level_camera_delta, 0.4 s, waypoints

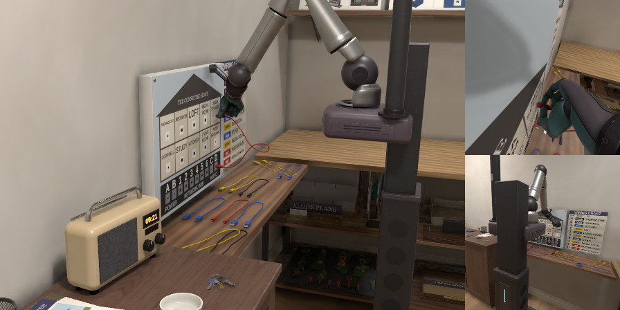R -46 333 1942, -47 87 16, 33 0 94, 0, tips 15 37 105, 18 58 108, 7 45 63, -10 43 56, -22 42 51. Base. Camera 624, 0 24 97, 100 -1 0

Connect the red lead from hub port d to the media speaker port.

R492498501500500500500t506518488i504482487m500500500r500500500l500500500 B500500500
